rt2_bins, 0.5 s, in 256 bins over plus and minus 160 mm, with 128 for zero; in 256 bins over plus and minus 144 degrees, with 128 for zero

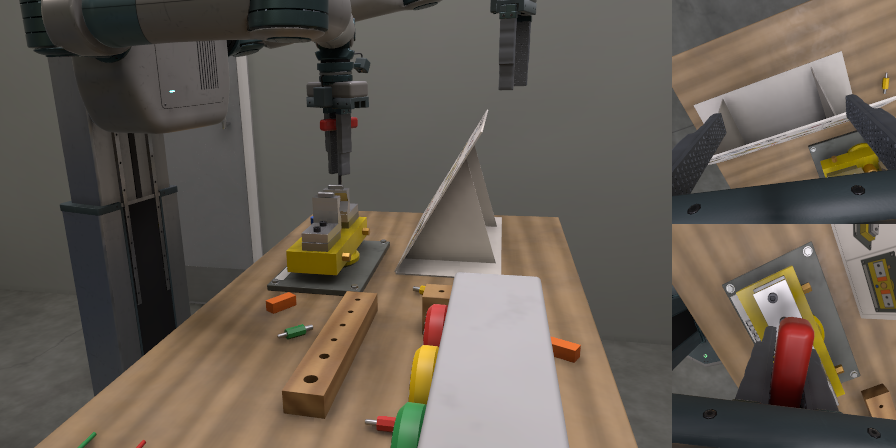R 402 87 185, 0 0 -100, 93 -36 0, 17. L 706 219 339, 0 0 -100, 0 -100 0, 128. Base. Camera 915 -899 387, -45 85 -27, 89 46 -4

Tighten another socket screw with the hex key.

0 128 128 122 128 128 99 255 128 128 128 128 128 128 0 128 128 128
